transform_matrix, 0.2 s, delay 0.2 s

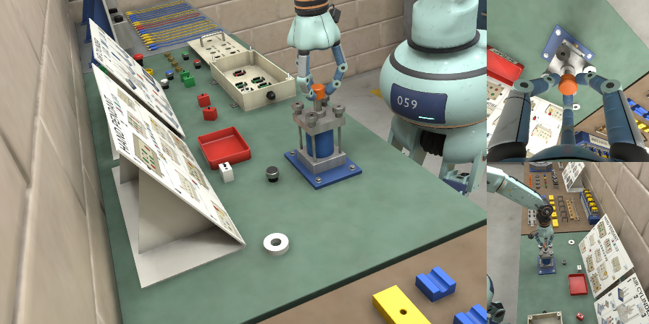R 435 -39 182, 0 0 -100, 33 95 0, 27, tips 0 -22 147, 19 11 147, -18 11 147. Base. Camera 1046 455 546, -52 -65 -55, -71 69 -15
matrix: -0.945 0.327 0.002 0.435 0.327 0.945 0.002 -0.039 -0.001 0.002 -1.000 0.182; gripper: 0.027; thumb: 0.000 -0.022 0.147; index: 0.019 0.011 0.147; middle: -0.018 0.011 0.147
base: 0.000 0.000 0.000

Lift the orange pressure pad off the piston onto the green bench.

gripper: 0.028; thumb: 0.000 0.016 0.122; index: -0.022 -0.013 0.109; middle: 0.022 -0.013 0.110
